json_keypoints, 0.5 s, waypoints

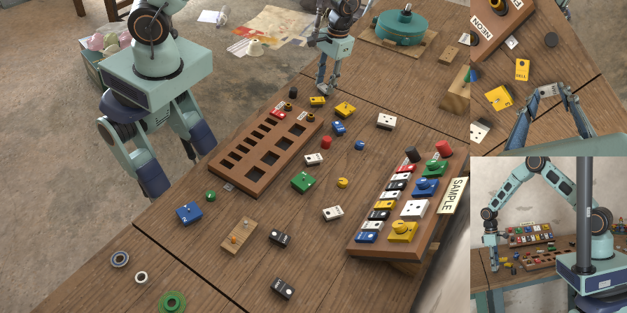R 398 387 40, 0 0 -100, -92 39 0, 45. Base. Camera 770 -602 777, -41 54 -74, 79 61 2
{"arm": {"points": [397.6, 387.9, 160.2, 427.2, 374.7, 40.3, 368.0, 400.1, 40.2]}, "base": [0.0, 0.0, 0.000]}

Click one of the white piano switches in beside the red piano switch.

{"arm": {"points": [393.2, 358.4, 197.1, 417.8, 347.5, 77.1, 368.3, 368.2, 77.0]}, "base": [-0.1, -0.2, 0.000]}
